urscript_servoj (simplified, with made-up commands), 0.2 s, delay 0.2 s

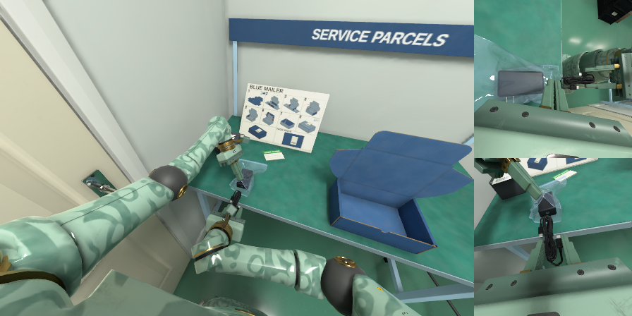R joints 44 -7 -96 86 21 -121 -44, 404 108 48, 85 -3 -52, -3 -100 1, 34. L joints 58 4 -16 42 107 -143 -30, 531 123 82, -38 -50 -78, -92 27 28, 2. Torso joints 349. Base. Head 16 45. Camera 141 23 588, 68 20 -70, 28 -96 0
right: servoj([0.7701, -0.1301, -1.6809, 1.5056, 0.3727, -2.1041, -0.7654])
right: rq_move(177)
left: servoj([1.0208, 0.0773, -0.2876, 0.7365, 1.8724, -2.4934, -0.5270])
left: rq_move(251)
set_torso([0.349])
set_base([0.000, 0.000, 0.0000])
set_head([0.2796, 0.7804])

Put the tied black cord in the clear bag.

right: servoj([0.7817, -0.1620, -1.6889, 1.4578, 0.3661, -2.0597, -0.7778])
right: rq_move(188)
left: servoj([1.0223, 0.0764, -0.2863, 0.7287, 1.8672, -2.4896, -0.5350])
left: rq_move(255)
set_base([0.000, 0.000, -0.0002])
set_head([0.2781, 0.7804])
